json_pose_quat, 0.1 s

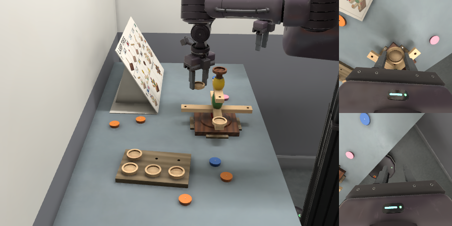R 214 -430 172, 0 0 -100, -42 -91 0, 43. L 415 -69 129, 0 0 -100, -64 -77 0, 48. Base. Camera 166 1192 764, 24 -83 -51, -96 -28 1
{"right": {"position": [0.214, -0.430, 0.172], "rotation": [0.002, -0.976, 0.216, 0.001], "gripper": 0.043}, "left": {"position": [0.415, -0.069, 0.129], "rotation": [0.000, -0.940, 0.342, 0.000], "gripper": 0.048}, "base": [0.000, 0.000, 0.000]}

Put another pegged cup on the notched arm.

{"right": {"position": [0.215, -0.430, 0.172]}, "left": {"position": [0.393, -0.098, 0.123], "rotation": [-0.001, -0.940, 0.342, 0.000], "gripper": 0.038}}
